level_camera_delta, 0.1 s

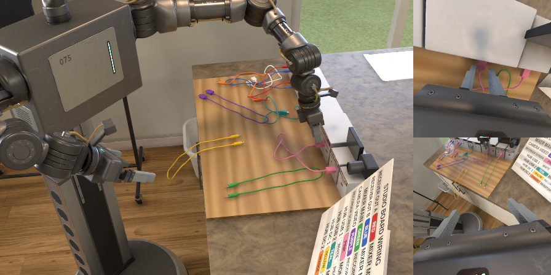R -209 670 764, 51 66 55, 73 0 -68, 110. L 316 936 1176, 24 97 -8, 7 -10 -99, 28. Base. Camera 1028, -4 62 79, 100 6 0

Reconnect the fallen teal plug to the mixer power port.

R499500500 L483482510501502501504 B500500500
